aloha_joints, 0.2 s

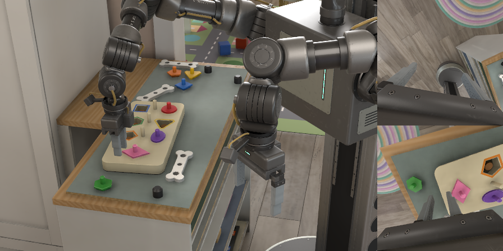R joints 112 22 -123 87 -67 22 20, 586 -231 93, -1 0 -100, -73 -68 0, 31. L joints 137 31 -133 92 -75 38 141, 540 330 259, 0 0 -100, 0 -100 0, 110. Torso joints 639. Base. Camera 1169 1142 1024, -44 -74 -51, -85 53 -4
[2.395, 0.542, -2.313, 1.609, -1.307, 0.670, 2.464, 1.00, 1.960, 0.392, -2.143, 1.517, -1.173, 0.390, 0.343, 0.28, 0.639, 0.000, 0.000, 0.000]

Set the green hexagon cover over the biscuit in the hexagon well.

[2.395, 0.543, -2.313, 1.610, -1.307, 0.670, 2.464, 1.00, 1.895, 0.233, -2.205, 1.206, -1.155, 0.488, 0.211, 0.28, 0.639, 0.000, 0.000, 0.000]
